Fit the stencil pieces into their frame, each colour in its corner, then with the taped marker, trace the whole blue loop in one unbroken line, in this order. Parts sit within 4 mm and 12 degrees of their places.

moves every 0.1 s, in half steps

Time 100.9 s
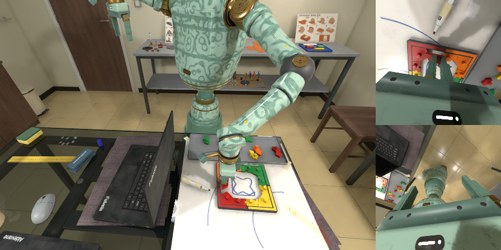C539 R428550466499600500434499575110e403498534 L531651349500600501510499600010e583557383

L502528499
L504514502
L503506501
hold
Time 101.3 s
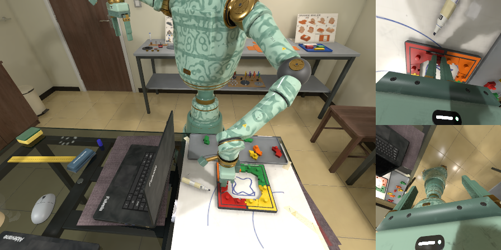C539 R428550466499600500434499575110e403498534 L532654349500600500510500600010e581559384

hold
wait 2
L500502500
L499504498
L499506498
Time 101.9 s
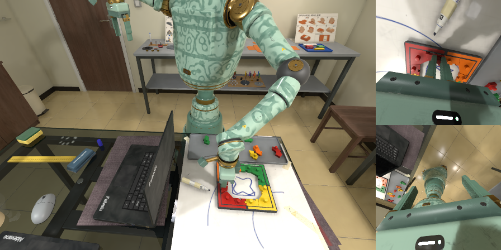C539 R428550466499600500434499575110e403498534 L532655349500600500510500600010e581560384

L500504500
L501504502
L501504502
L500504500
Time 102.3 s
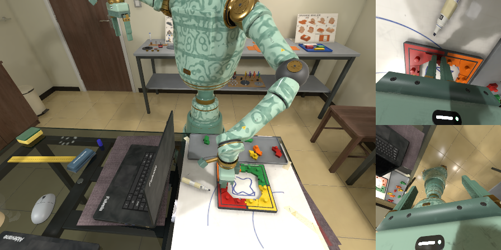C539 R428550466499600500434499575110e403498534 L532656349500600500510500600010e580561384

hold
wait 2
L500502500
L498506501500498500500
L498508501
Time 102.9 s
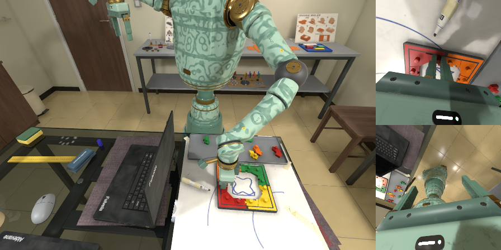C539 R428550466499600500434499575110e403498534 L531657349500600500509500600010e580561384

L498506501
L500504500
L500504500
hold
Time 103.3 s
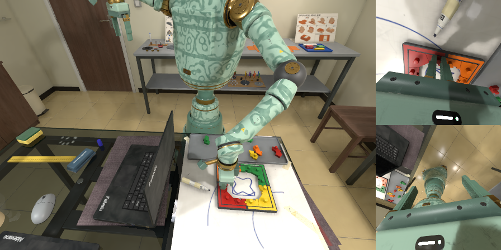C539 R428550466499600500434499575110e403498534 L531658349501600500509500600010e579562384

hold
hold
L501484502
L504464502
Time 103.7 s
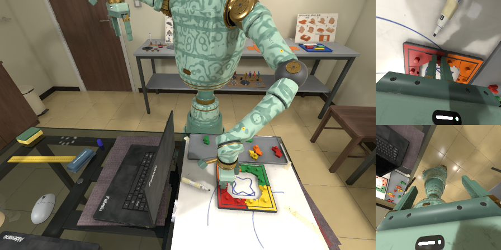C539 R428550466500600500434499575110e403498534 L531656349500600500509500600010e580561384

L521458499
L542470500
L554492500
L552514501501502502500
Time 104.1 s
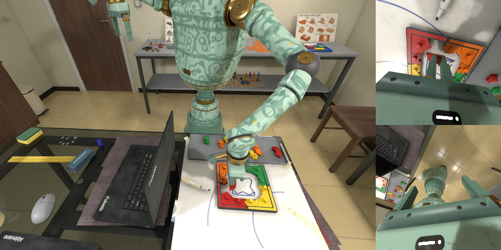C539 R428550466499600500434499575110e403498534 L540651349500600500509500600010e587555384

L533532501
L512540500500500500510
L500528500499500498506
hold
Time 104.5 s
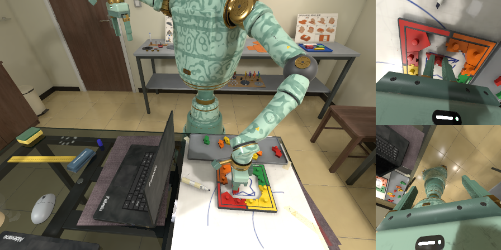C539 R428550466500600500434499575110e403498535 L543658349500600500510500600016e586558385

hold
hold
hold
L500502500
hold
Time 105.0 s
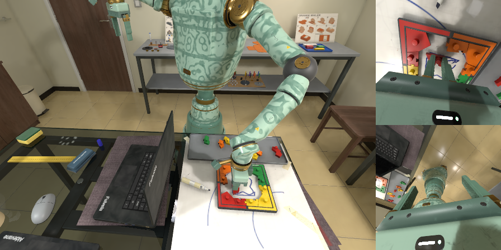C539 R428550466499600500434499575110e403498534 L543658349500600500510500600016e586558385

hold
hold
L501498502500500500490
hold
hold
